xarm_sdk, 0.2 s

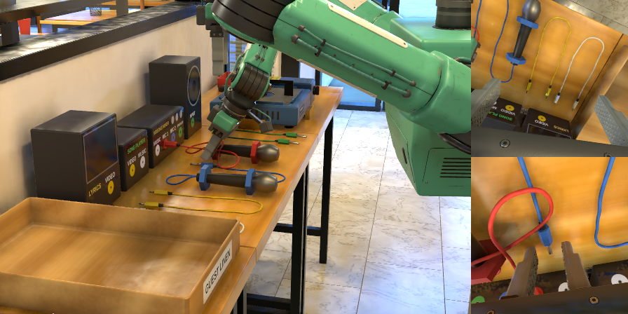R 549 -252 40, 49 -9 -87, 21 98 1, 28. L 500 -24 302, 0 0 -100, 0 100 0, 110. Base. Camera 397 1293 541, 5 -95 -31, -100 -5 0
right.set_servo_cartesian([548.7, -252.0, 40.5, 179.1, 29.7, 167.2])
right.set_gripper_position(220)
left.set_servo_cartesian([500.1, -24.3, 302.1, 179.9, -0.1, 180.0])
left.set_gripper_position(850)
base.move(0.0, 0.0, 0.0)

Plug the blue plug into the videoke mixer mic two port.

right.set_servo_cartesian([549.4, -253.1, 36.6, 179.1, 29.7, 167.2])
right.set_gripper_position(182)
left.set_servo_cartesian([500.3, -24.0, 302.0, 180.0, -0.1, 180.0])
base.move(-0.1, 0.0, 0.0)
